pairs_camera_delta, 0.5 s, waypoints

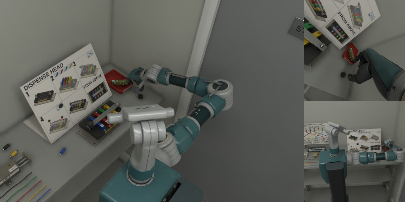R -77 -74 1712, 1 47 88, -77 -56 30, 28, tips 15 17 125, 15 77 126, 6 43 74, -10 40 66, -22 39 59. Base. Camera 1331, 12 -68 -73

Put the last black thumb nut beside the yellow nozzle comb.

position x=+20 y=+11 z=+83 rotation rx=+0.7 ry=+3.6 rz=-2.6 grip=+1 index index_x=+0 index_y=+0 index_z=+0 middle middle_x=+0 middle_y=+0 middle_z=+0 ring ring_x=+0 ring_y=+0 ring_z=+0 little little_x=+0 little_y=+0 little_z=+0 | base forward=+0 left=+0 turn_left=+0.0
